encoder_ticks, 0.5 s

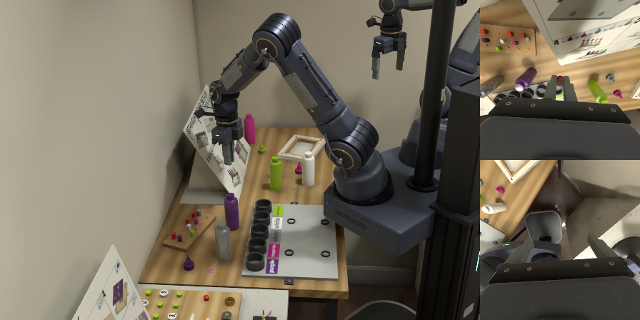R joints -1 -9 9 116 -19 78 15, 301 -240 332, 0 0 -100, 0 -100 0, 110. L joints 14 23 0 105 -26 50 28, 427 333 167, 0 1 -100, 43 -90 -1, 12. Torso joints 576. Base. Camera -768 1168 951, 71 -52 -48, -61 -79 -6
2036,1941,2151,3362,1835,2936,2215,110,2210,2305,2047,3240,1752,2620,2364,12,576,0,0,2048

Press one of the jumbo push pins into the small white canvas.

2036,1941,2151,3363,1835,2935,2214,110,2038,2368,2091,3265,1718,2622,2571,0,577,0,0,2048
